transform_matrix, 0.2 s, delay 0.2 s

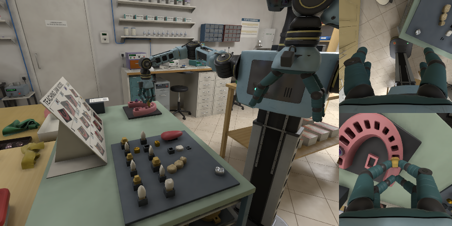R 263 -630 91, 0 0 -100, -15 99 0, 10, tips 18 -13 130, 19 12 131, -19 6 129, -19 -6 129. L 398 105 280, 0 0 -100, 0 -100 0, 112, tips 19 66 131, 19 -66 131, -19 -66 131, -19 66 131. Base. Camera 868 197 418, -64 -67 -37, -72 69 0
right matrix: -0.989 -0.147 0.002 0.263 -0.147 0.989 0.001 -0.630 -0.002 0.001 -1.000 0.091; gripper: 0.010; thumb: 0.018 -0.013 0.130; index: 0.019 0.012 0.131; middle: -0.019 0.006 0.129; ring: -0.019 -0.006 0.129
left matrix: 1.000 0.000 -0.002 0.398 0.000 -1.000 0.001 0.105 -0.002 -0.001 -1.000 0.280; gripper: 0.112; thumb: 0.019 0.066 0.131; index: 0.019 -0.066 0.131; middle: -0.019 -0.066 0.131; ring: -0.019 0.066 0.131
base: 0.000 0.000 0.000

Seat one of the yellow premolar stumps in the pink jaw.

right matrix: -0.989 -0.147 0.002 0.263 -0.147 0.989 0.001 -0.629 -0.002 0.000 -1.000 0.067; gripper: 0.000; thumb: 0.018 -0.007 0.128; index: 0.019 0.001 0.126; middle: -0.019 0.000 0.126; ring: -0.019 -0.001 0.126
left matrix: 1.000 0.000 0.000 0.398 0.000 -1.000 0.002 0.106 0.000 -0.002 -1.000 0.280
